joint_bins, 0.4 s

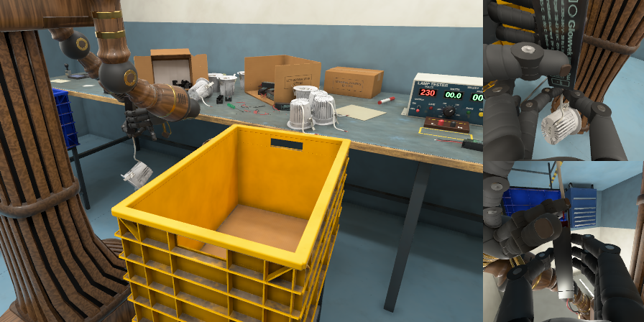R joints -2 -4 68 67 -103 153, 306 13 806, -36 92 -19, -93 -36 1, 20, tips 0 -20 144, 23 18 146, 0 18 147, -23 18 146. L joints 24 -8 26 32 -107 -57, 303 24 738, -78 -52 -36, -55 83 -1, 0, tips 0 8 144, 23 -78 145, 0 -7 147, -23 -80 145. Torso joints 862. Camera -514 -956 1172, 78 47 -42, 51 -86 0

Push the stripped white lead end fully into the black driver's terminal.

128 128 128 128 128 128 9 128 128 128 128 128 128 128 128 128 128 128 128 128 128 128 128 128 128 0 128 128 128 128 128 128 128 128 128 128 128 128 128
